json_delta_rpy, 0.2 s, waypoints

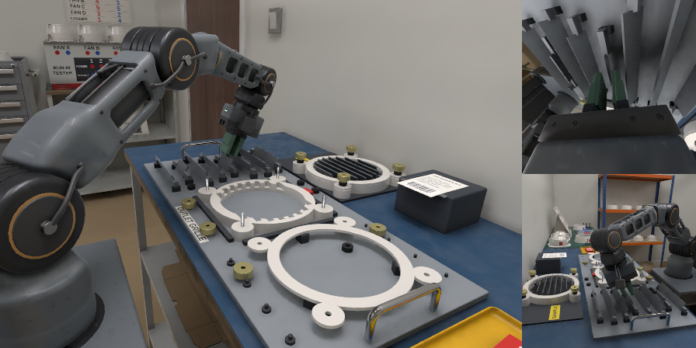R 481 334 865, -40 0 -92, 92 0 -40, 13. Base. Camera 132 -475 1129, 45 82 -35, 88 -47 3

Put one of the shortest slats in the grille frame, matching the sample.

{"arm": {"position": {"x": -1.4, "y": -0.4, "z": -6.6}}, "base": {"forward": 0.2, "left": 0.0, "turn_left": 0.0}}
